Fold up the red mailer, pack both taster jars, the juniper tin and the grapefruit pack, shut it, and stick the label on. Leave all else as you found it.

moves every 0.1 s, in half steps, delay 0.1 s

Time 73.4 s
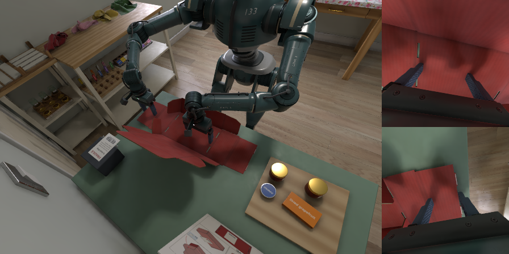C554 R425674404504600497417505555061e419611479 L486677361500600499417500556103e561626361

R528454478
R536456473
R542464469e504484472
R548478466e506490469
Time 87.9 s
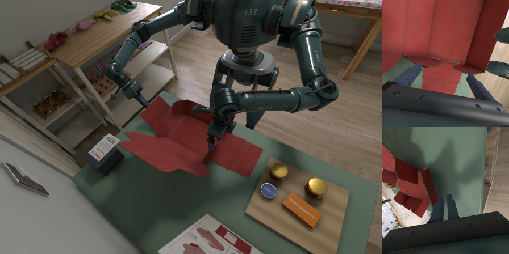C554 R426665403551579467434561543010e419617493 L506654345490598515555492583109e582616353

L507514512504500498500
L509516511502500498500
L509520513498500500500
L507524510496500502500
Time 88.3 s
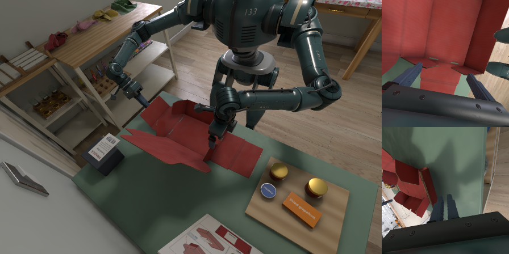C554 R426665403551579466434561543010e419617493 L507654347489598514555494584109e584616352

L504526504496500502500
L502524500498500500500
hold
hold
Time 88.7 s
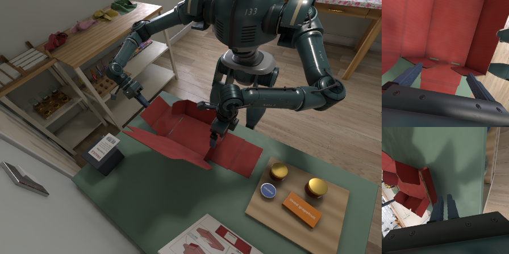C554 R426665403551579466434561543010e419617493 L507655348486599509555500584108e588617353

hold
R517500483496500494503e500498494
R536500467491500487505
R545500463491500483500
R543498463489500481513
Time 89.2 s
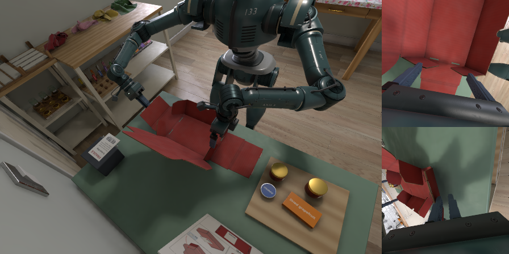C554 R430665400555576464437566541015e420617491 L507655348485599509555500584108e588617353

R546492465486500477500 L500520502502500496500
R544486469486500477516 L498522504502500494495
R544480469489500483500 L498522504499500492500
R542480471493500488500 L498522504499502490491
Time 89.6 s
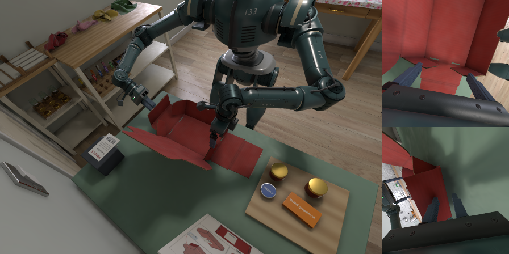C554 R438663393564564458446577535032e421622488 L507655348486599509554500584108e587617353

R527488480 L496522502499502490500
R511498491 L496522502499500490490
R506500494 L498524502
R509498491500500500503 L498524500502502494484
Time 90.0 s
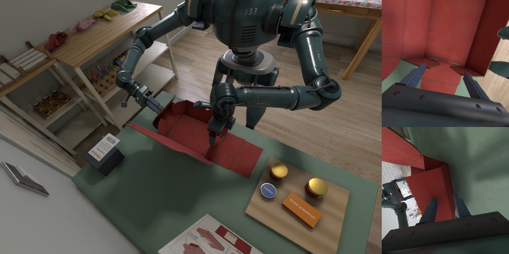C554 R445660389568558455452582532040e422623487 L506656348491599506555500584087e584616353

R511498491 L500528498
R511498491 L500528498504500496480
R511498489 L500530498
R513498489 L502528496502500498482
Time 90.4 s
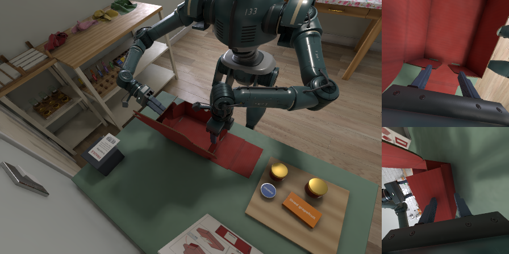C554 R447659388568558455452582532043e422623486 L506657349493600506555499583058e583617353

R513498489 L502530496500500498500
R511498489500500500503 L502528496500500498487
R511498489 L502528496500498498500
R511498491e497492492 L500524496
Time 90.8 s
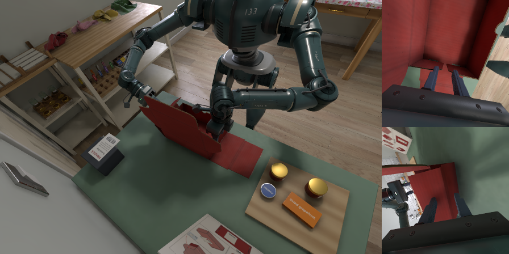C554 R450658386568558455452582532045e422623484 L506660349493600506556499583027e583618353

R511498491 L502522496500500498500
R511498491 L502522496500500498500
hold
R502502496
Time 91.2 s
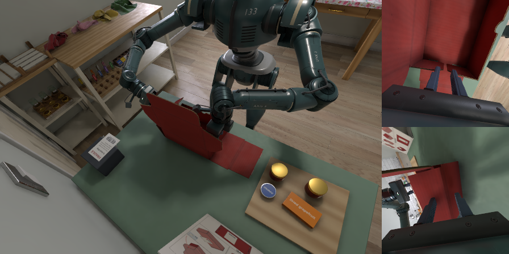C554 R452657384568557455452582531046e422622483 L505660349492600505555500583027e583618353

hold
hold
R515502491504502504500
R533500484507502508500
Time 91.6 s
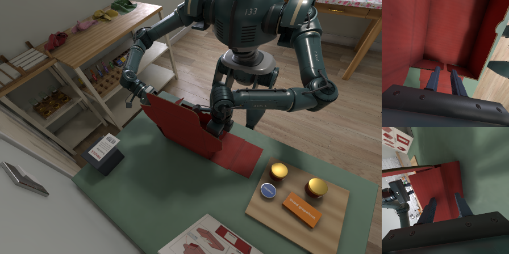C554 R453657384568558455452582532046e422622483 L505660349492600505555500583027e583618353

R537500481511500515500
R531502482518500525504
R521506484523500534500
R515508487527500540500
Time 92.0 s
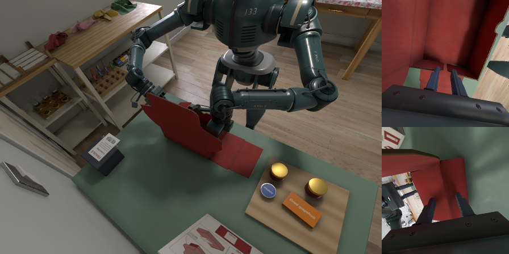C554 R460657381559571461441571540050e421619478 L505660349492600505555500583027e583618353

R509516489529500544500
R505524492530502548500
R502532494526504550500e519462434
R499534492518506551500e522462438
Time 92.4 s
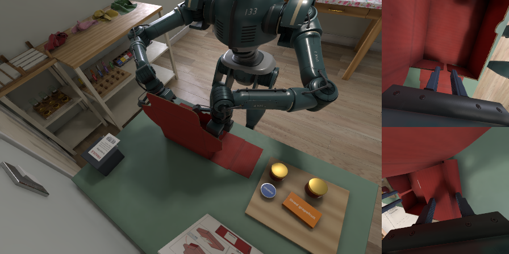C554 R462660379531592477424538552050e423611465 L505660349492600505555500583027e583618353

R496534494506506552500e519474455
R494532494498504550497
R492532495487504545500
R490530495481504540491
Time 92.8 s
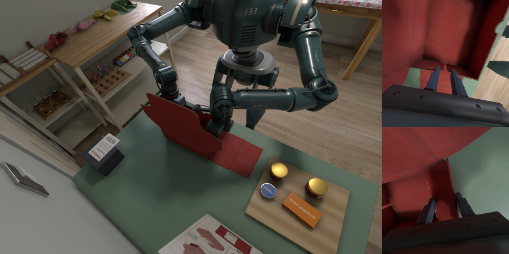C554 R461666379494598480417507556047e427605455 L505660349492600505555500583027e583618353

R490528497478502528500
R492520499481500517492
R488510501489500509500
R488504503496500502490
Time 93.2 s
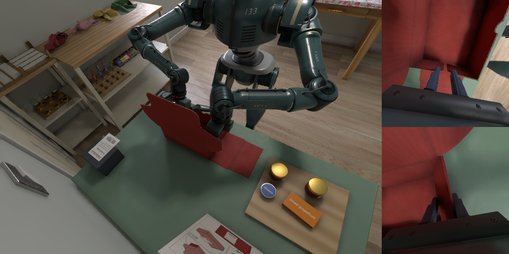C554 R459670378476591466417500556034e427607455 L505660349492600505555500583027e583618353

R484500505500500500490
R486496505502500500490
R486494505502500502490
R490494503502500502490
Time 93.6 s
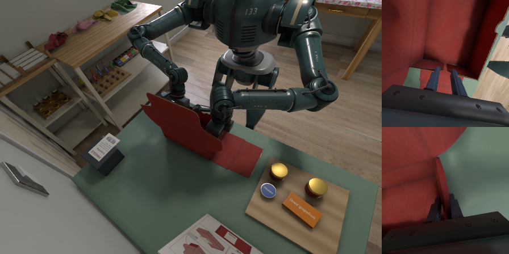C554 R458670379476591465417500556020e426607457 L505660348492600505555500583027e583618353

R490498503502502500490
R494502500
R494512500
R496522500
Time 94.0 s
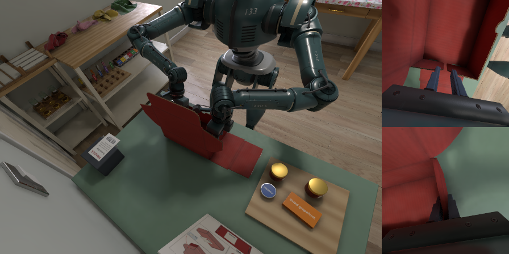C554 R457670380476591465418500557013e426606458 L505660348492600505555500583026e583618353

R496530498502500500496e502508498
R498542498502500500504e504512496
R498550498
R500550498
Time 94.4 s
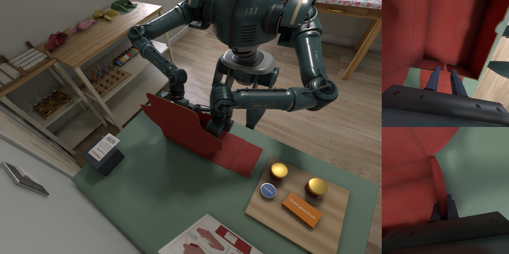C554 R456672380475590464417500556010e426607458 L505660349492600504555501583027e583618353

R500544500
R500542500504500500510
R496540500507500510500
R492536503509500517504
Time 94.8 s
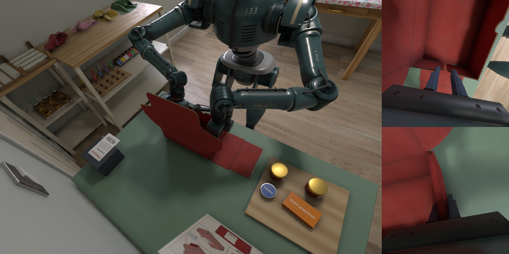C554 R456675380476591467417499556018e426608457 L505660349492600504555501583027e583618353

R494536500507500516500
R496536498
hold
R498534498498502506503
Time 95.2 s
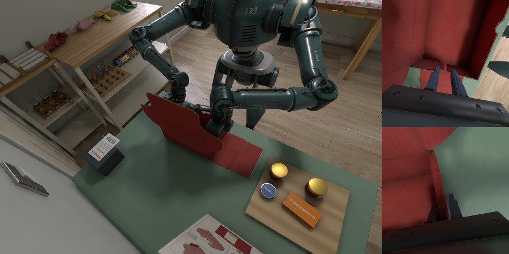C554 R456675381471591470417492555018e427608455 L505660349492600504555501583027e583618353

R496518498
R498498498500502504506
R508478493505504490500
R519458487514504473509
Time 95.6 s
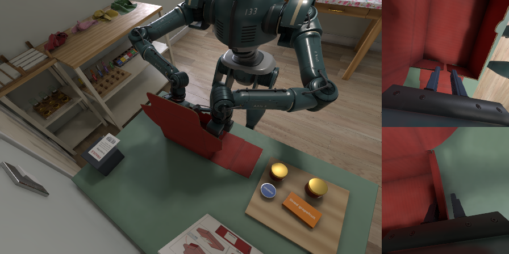C554 R456674381472592472417492556027e427608455 L505660349492600505555500583027e583618353

R519450489535502461500
R518456497551500460500
R514474499538500473500e521482464
R506492500515500489500
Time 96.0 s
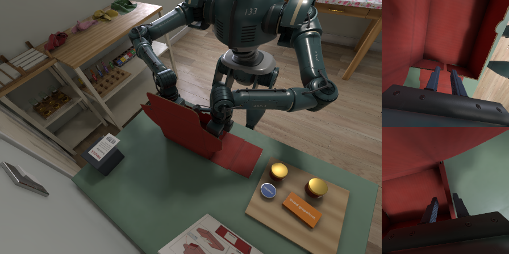C554 R459665380495600494417499556036e430604450 L505660348492600505555500583026e583618353

R500500500
hold
hold
hold
R498506496
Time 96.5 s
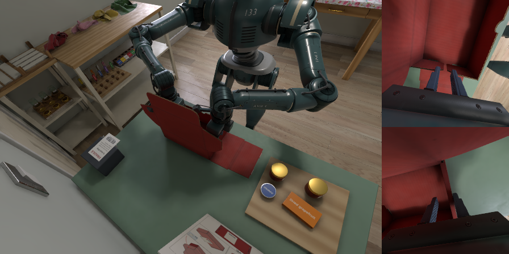C554 R460663380500600501417499556036e431603448 L505660348492600505555500583026e583618353

R498506494
hold
hold
hold
L508486493
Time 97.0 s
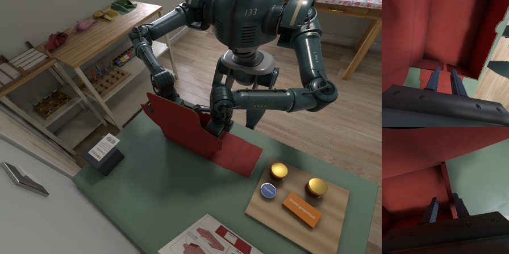C554 R460664380499600501417499556037e431603448 L505660348492600505555500583026e583618353

L519454485
L549452462500492500500
L580472446500482500504
R500500500 L575500452502462498500
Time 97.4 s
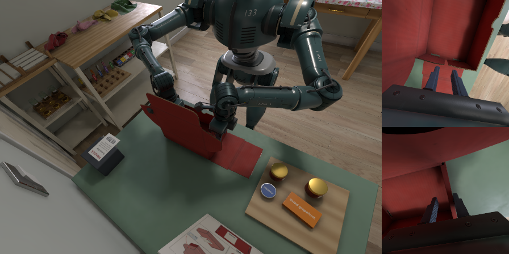C554 R460664379500600501417499556036e431603448 L510653345493600505553500585029e587615352

L548516468504442496507e542498503
L531522480506432496500
R498500502500500500510 L527520482504430496506
R500482500 L527522482504428496500
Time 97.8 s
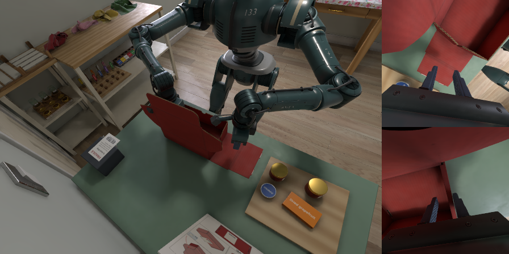C554 R460664379500600501417499556036e431603448 L522655337493600505519497598038e598615352

R500460500500500500515 L527520482504428496506
R500446500 L527522482504430496500
R508448497500500500511 L527520482504430496506
R540466473 L527522482504430496500
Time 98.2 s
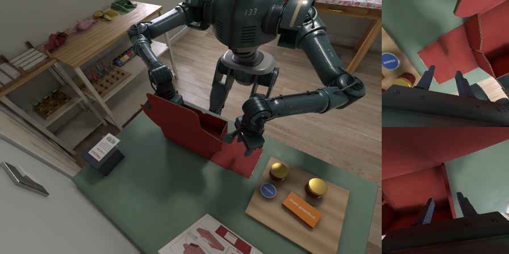C554 R460657380500600501417499556056e431600448 L528659333494600504467494594050e602617354

R569488455 L527522482504432498504
R554500464 L525520484504438498500
R519500487 L519514489504450498500
R500500500 L510506493502470498500
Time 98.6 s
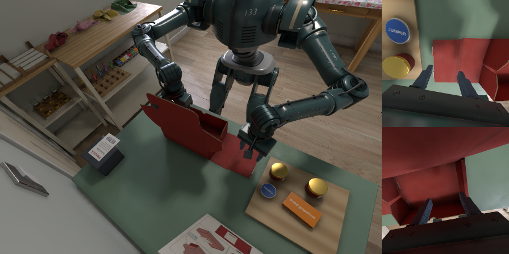C554 R470652373499600501417499556066e437598440 L534664329494600504426493567060e606620355

L504504498
hold
hold
hold
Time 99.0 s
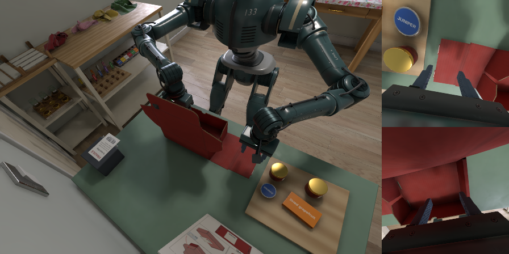C554 R470652373499600500417499556066e437598440 L535665328494600504417493556060e607620355

hold
hold
R500498502
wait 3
R500544496 L502534500500498500500
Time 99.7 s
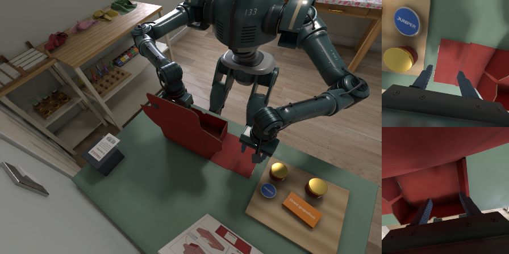C554 R470652373500600500417499556066e437598440 L535665328494600504418493556060e607620355

R499586492500498500500e506538494 L504564500e507516508
R500600494e508546495 L504568500
R500582496e508538495 L502546498
R500566500e506528498 L500526500
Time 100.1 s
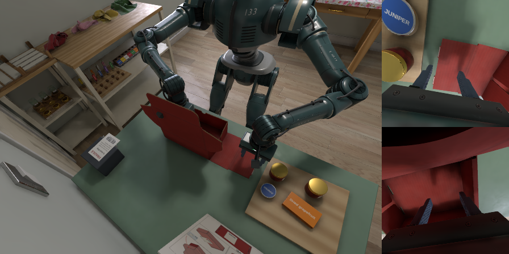C554 R470666372500600501417499556066e438604439 L536675328494600504417493555060e608623356

R500550500e504524500
R500534498
R500524500
R500524498
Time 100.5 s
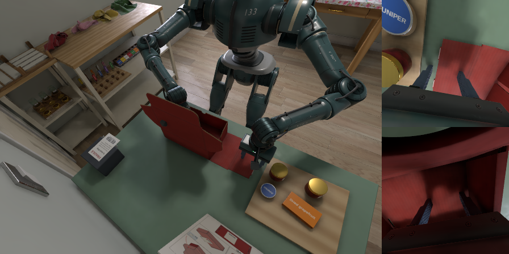C554 R470677372499600501417499556066e439610439 L536677328495600503417494556060e607624357

R500530500
R500532500
hold
hold
L492506505
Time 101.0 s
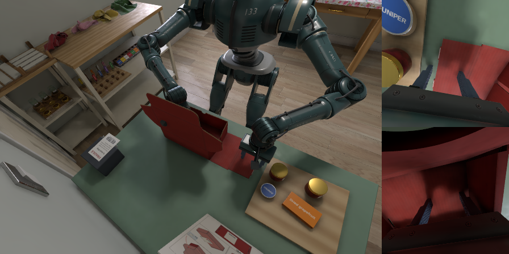C554 R470677372500600500417500556066e439610439 L536677328495600503417494556060e607624357

L487502509
L481502511
L483500509
hold
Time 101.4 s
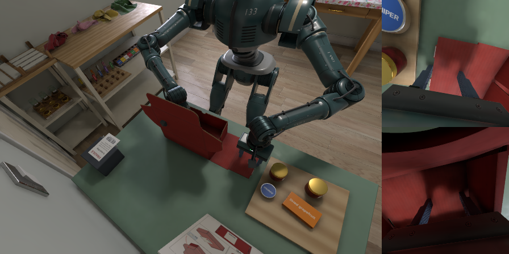C554 R470677372500600500417500556066e439610439 L534677330495600503417494556061e606624356

L490500503
L492492503
L492480503
L488470505
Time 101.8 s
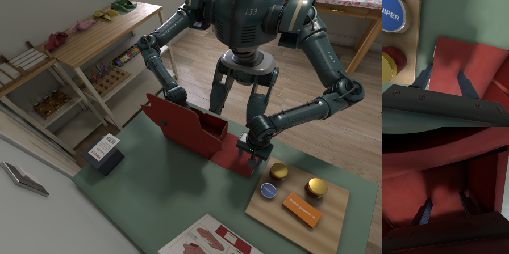C554 R470677372500600500417500556066e439610439 L534675330495600503417494555062e606624356

L484464507
L479460512
L471456516
L463458521
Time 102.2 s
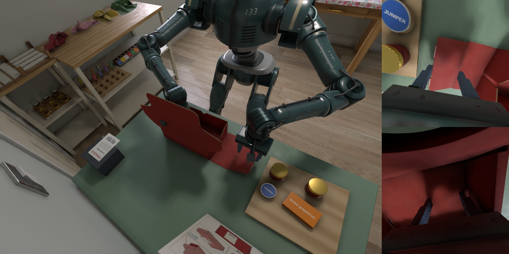C554 R470677372500600500417500555066e439610439 L532667331495600503417494555062e605622355

L458464525
L452478530
L450490532504500502503
L452504530
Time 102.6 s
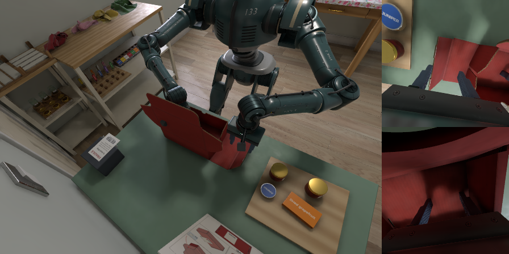C554 R470677372500600500417500555066e439610439 L525659336495600502417495555063e599620354

L460514525
L471532516
L484552507e500518506
L494572500e509522507
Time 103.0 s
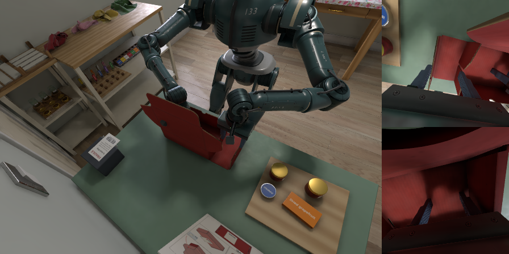C554 R470677372500600499417500555066e439610439 L518658340495600502416495555065e592620353

L500588498
R497508492502500500500 L497508490502500500500
hold
hold
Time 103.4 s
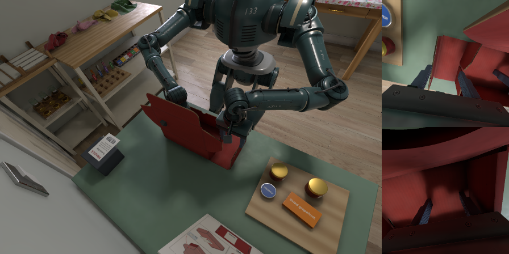C554 R470677371500600500417500555066e440610439 L517657340499600500416499555065e590619353

L500506502502500506500
hold
L498500498500500502493
R498512500 L515496489502500502500
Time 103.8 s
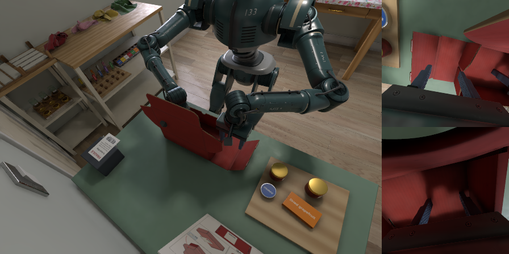C554 R470677371500600500417500555066e440610439 L517659340496600501417496555064e591620353

R498522500500502500500 L540494473504502504496
R498530500 L557498462504502506500
R498538500 L561506459
R498540500 L546518465
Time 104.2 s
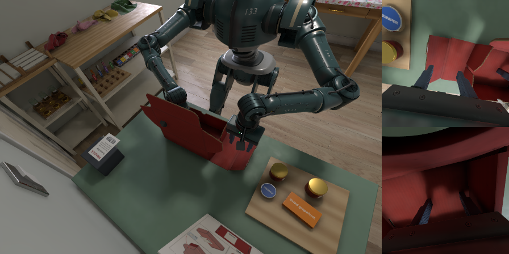C554 R470677371499600499417500555066e440610439 L526658334493600503417493555056e598619353

L524532478
L505538492
L496532498
L488522501
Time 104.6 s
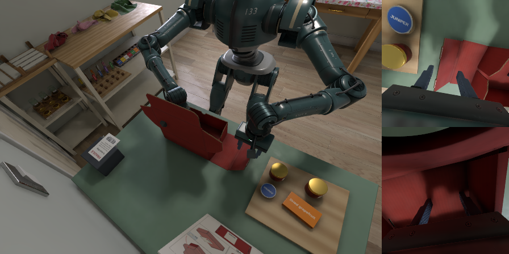C554 R470677371499600499417500555066e440610439 L531663331493600503417493556056e604620355

L488512501
L486500505
L480490507
L473482512
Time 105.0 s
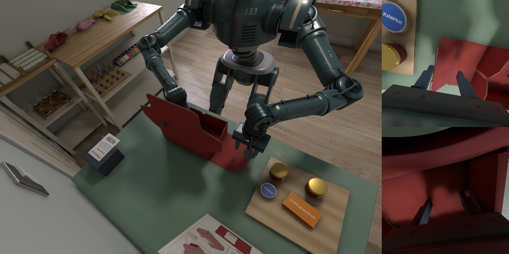C554 R470677371499600499417500555066e440610439 L530665332493600503417493556056e603621355

L467482516
L467490518e473490494
L467496516
L469502514
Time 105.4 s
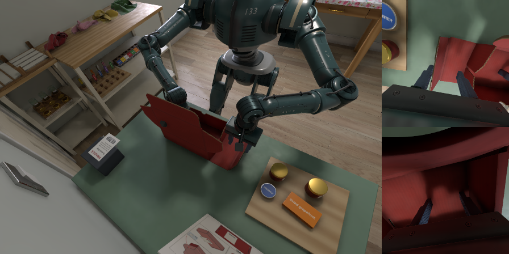C554 R470677371500600499417500555066e440610439 L523661337494600503417493555057e598620354

L471506514
L480506507
L490504503
hold
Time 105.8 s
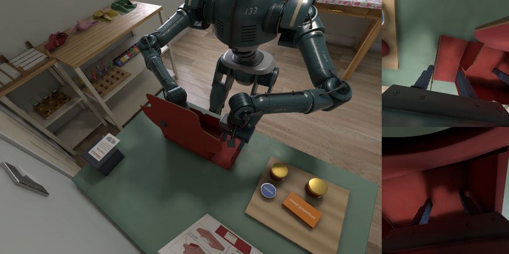C554 R470677371500600499417500555066e440610439 L519661340493600503417493556057e594620353

L496504496
hold
hold
L496518496
L496532498
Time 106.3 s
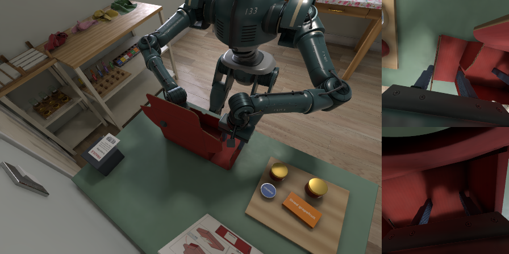C554 R470677371499600499417500555066e440610439 L518661340493600503417493556057e594620353

L498546498
L500544496502500500510
L494514500
L484482505
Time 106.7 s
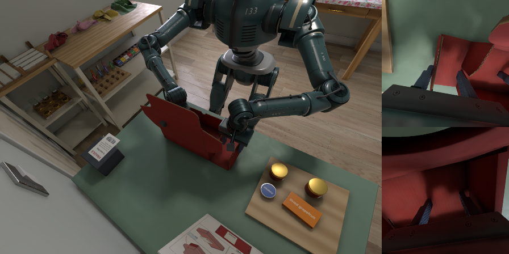C554 R470677371499600499417500555066e440610439 L518667340494600503417493555057e594623354

L471456514
L459448521
L450450528
L444460530
